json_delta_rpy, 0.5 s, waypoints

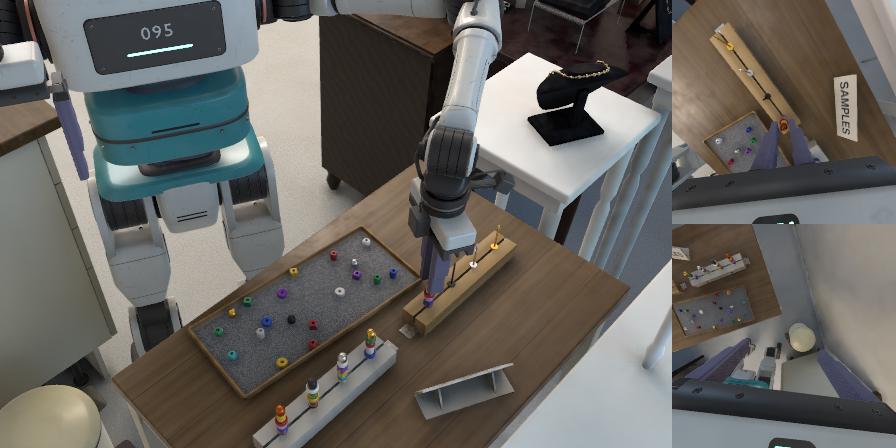R 426 -200 384, 0 0 -100, 0 -100 0, 128. L 507 329 96, 0 0 -100, 100 0 0, 19. Camera 1153 -36 966, -66 21 -72, 30 95 0

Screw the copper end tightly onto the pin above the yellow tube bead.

{"left": {"position": {"x": -0.2, "y": -0.3, "z": 0.3}, "rotation": {"roll": 0.0, "pitch": 0.0, "yaw": -5.8}, "grip": 0.06}}
